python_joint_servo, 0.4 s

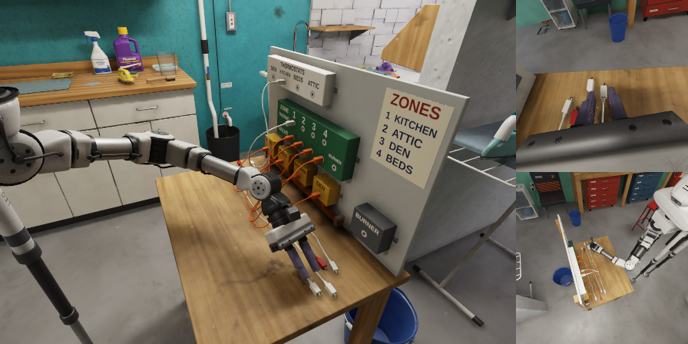R joints -40 69 94 96 89 43 29, 779 -264 50, 17 -74 -65, -98 -22 0, 24. Torso joints 607. Base. Camera 494 -615 585, 34 78 -52, 91 -40 0
arm.servo_j([-0.690, 1.209, 1.640, 1.678, 1.558, 0.751, 0.512])
arm.gripper.move(0.024)
torso.move(0.607)
base.move(0.000, 0.000, 0.000)

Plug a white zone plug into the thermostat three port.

arm.servo_j([-0.579, 1.150, 1.576, 1.477, 1.360, 0.887, 0.890])
